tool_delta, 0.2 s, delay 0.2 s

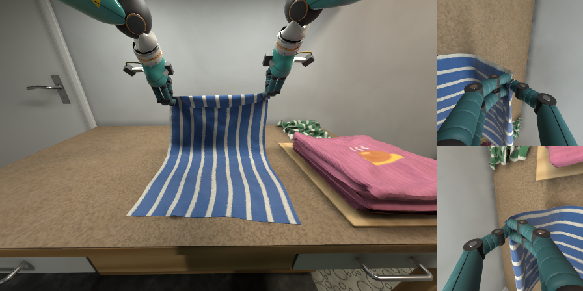R 168 48 529, 1 75 67, 1 67 -75, 0, tips 0 -5 144, 12 3 148, -12 7 144. L -165 71 517, 1 75 67, 0 -67 75, 0, tips 0 7 145, 12 -7 146, -12 -6 146. Base. Head 0 26. Camera 1078, 0 43 90, 100 0 0

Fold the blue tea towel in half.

R497529483491500500500t500510494i500486493m500496499 L502477494509500500500t500485492i500510496m500512495 B500500500
